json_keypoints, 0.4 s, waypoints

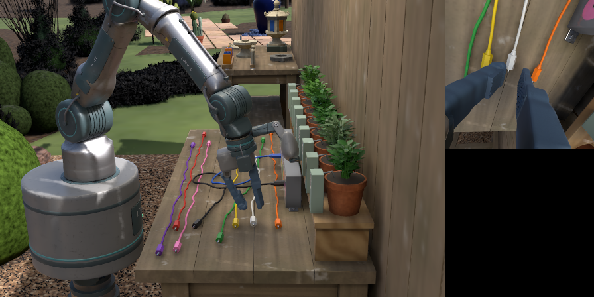R 504 -343 59, 23 -1 -97, 97 -3 23, 22. Base. Camera 425 -1588 610, 0 95 -31, 100 -1 -3
{"arm": {"points": [476.4, -341.3, 175.8, 483.3, -341.9, 54.1, 524.1, -343.4, 63.7]}, "base": [0.0, 0.0, 0.000]}

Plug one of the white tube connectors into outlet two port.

{"arm": {"points": [480.6, -323.0, 127.5, 487.3, -323.6, 5.9, 528.0, -325.8, 15.3]}}
